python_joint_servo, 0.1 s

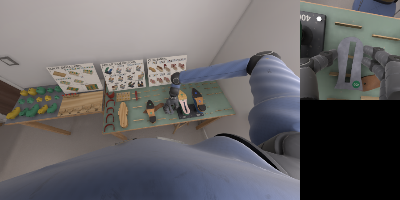R joints 73 39 -114 108 -67 -11 56, 507 -208 43, -24 -2 -97, -22 98 3, 55, tips 0 -39 176, 15 38 178, -15 39 178. Torso joints 945. Base. Camera 123 -8 943, 49 0 -87, -1 -100 0
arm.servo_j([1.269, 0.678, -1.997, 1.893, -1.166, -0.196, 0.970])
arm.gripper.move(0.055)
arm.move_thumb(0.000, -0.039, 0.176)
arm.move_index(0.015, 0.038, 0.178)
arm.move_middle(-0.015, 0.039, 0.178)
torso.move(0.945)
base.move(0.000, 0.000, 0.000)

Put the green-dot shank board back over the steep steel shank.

arm.servo_j([1.278, 0.678, -1.999, 1.903, -1.169, -0.191, 0.978])
arm.gripper.move(0.040)
arm.move_thumb(0.000, -0.029, 0.174)
arm.move_index(0.015, 0.030, 0.176)
arm.move_middle(-0.015, 0.032, 0.177)
